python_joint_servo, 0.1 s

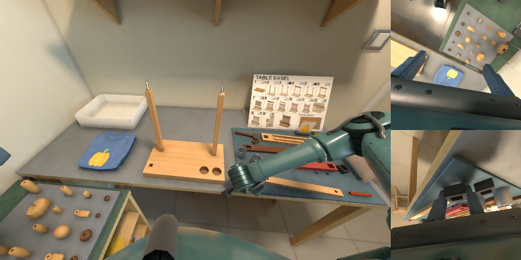R joints 78 44 -123 119 -142 92 -30, 380 -290 33, 32 -53 -79, 86 51 1, 35. L joints 125 73 -84 124 -57 116 -121, 290 300 409, 0 0 -100, 0 100 0, 110. Torso joints 398. Base. Camera 112 -14 574, 74 -13 -66, -17 -99 0
right.servo_j([1.370, 0.769, -2.150, 2.077, -2.473, 1.611, -0.518])
right.gripper.move(0.035)
left.servo_j([2.182, 1.274, -1.467, 2.159, -0.997, 2.016, -2.112])
left.gripper.move(0.110)
torso.move(0.398)
base.move(0.000, 0.000, 0.000)

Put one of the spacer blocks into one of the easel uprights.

right.servo_j([1.426, 0.760, -2.108, 2.118, -2.406, 1.660, -0.550])
right.gripper.move(0.000)
left.servo_j([2.181, 1.275, -1.467, 2.159, -0.998, 2.016, -2.113])
